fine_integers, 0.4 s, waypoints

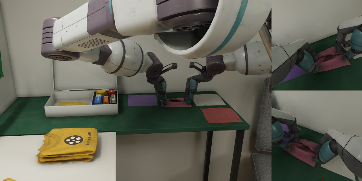R 640 -270 22, 6 27 -96, 93 -37 -5, 11, tips 21 33 155, 24 75 157, 8 54 93. L 686 -158 20, -14 -24 -96, -93 37 4, 10, tips 21 -36 153, 23 -78 154, 8 -55 92. Base. Camera -345 500 519, 84 -41 -35, -44 -90 -1
64045,-27020,2231,-24361,-16323,-3015,1147,2132,3267,15518,2374,7500,15733,849,5408,9265,68630,-15815,2034,16207,-23821,1771,976,2127,-3632,15334,2341,-7835,15418,803,-5461,9245,0,0,0

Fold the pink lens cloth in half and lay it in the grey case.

64312,-27225,2032,-24272,-16195,-2771,4956,2082,1376,15317,2035,11374,15021,858,5491,9286,68982,-15898,1998,16177,-23682,1488,3981,2148,-1696,15334,2030,-10373,15377,798,-5453,9247,-8,6,2
